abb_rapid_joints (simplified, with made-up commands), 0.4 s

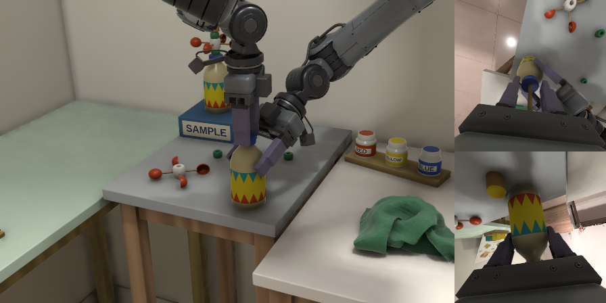R joints -11 11 -8 66 -53 -5 -26, 308 -76 87, 29 78 -55, -94 35 0, 65. L joints 30 -1 -71 66 -68 -60 -39, 307 -76 146, 0 0 -100, 12 -99 0, 43. Torso joints 757. Base. Camera -145 859 571, 43 -81 -40, -89 -45 -4
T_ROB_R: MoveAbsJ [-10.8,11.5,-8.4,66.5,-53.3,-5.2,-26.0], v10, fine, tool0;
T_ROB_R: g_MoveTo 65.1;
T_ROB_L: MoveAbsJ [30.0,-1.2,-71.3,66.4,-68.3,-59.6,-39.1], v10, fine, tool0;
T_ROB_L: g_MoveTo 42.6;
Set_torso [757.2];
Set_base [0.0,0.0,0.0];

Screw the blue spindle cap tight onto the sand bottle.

T_ROB_R: MoveAbsJ [-10.7,11.5,-8.4,66.1,-53.5,-4.7,-26.2], v10, fine, tool0;
T_ROB_R: g_MoveTo 55.5;
T_ROB_L: MoveAbsJ [19.5,-2.0,-57.0,68.7,-60.8,-72.2,-9.7], v150, fine, tool0;
